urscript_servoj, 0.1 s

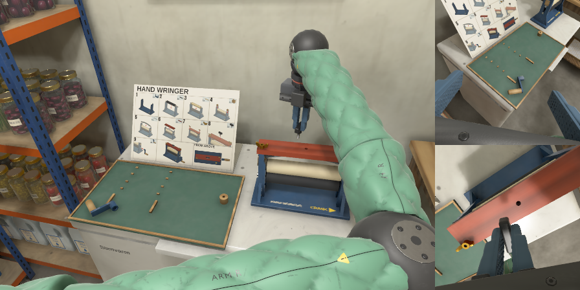R joints 52 89 -40 88 -91 102 37, 609 -840 288, -1 0 -100, -63 -78 0, 11. L joints 54 24 -29 119 -100 88 -9, 693 -11 382, 18 -79 -59, -98 -19 -4, 110. Torso joints 695. Base. Camera -76 -567 735, 82 -5 -58, -10 -99 -6
servoj([0.9085, 1.5539, -0.6903, 1.5293, -1.5925, 1.7864, 0.6461]) # right
rq_move(230) # right
servoj([0.9470, 0.4146, -0.5063, 2.0762, -1.7472, 1.5291, -0.1485]) # left
rq_move(0) # left
set_torso([0.695])
set_base([0.000, 0.000, 0.0000])

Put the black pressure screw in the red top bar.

servoj([0.8878, 1.5621, -0.7030, 1.4928, -1.5950, 1.7488, 0.4786]) # right
rq_move(254) # right
set_base([0.000, 0.000, -0.0004])
